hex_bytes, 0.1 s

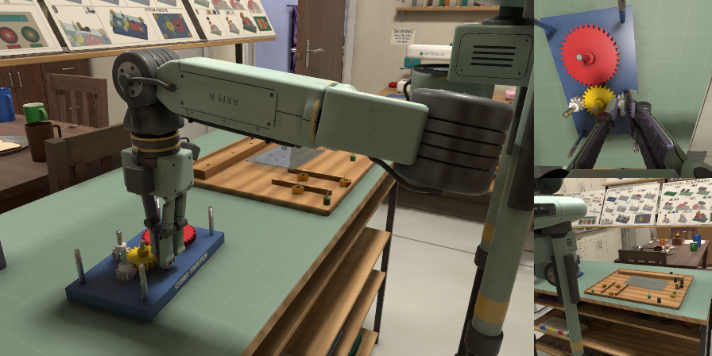R -151 317 544, -1 100 1, 89 1 -46, 15. Base. Camera 384, 0 36 93, 100 0 0

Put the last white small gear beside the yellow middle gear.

80080081D800800800ED0800800800
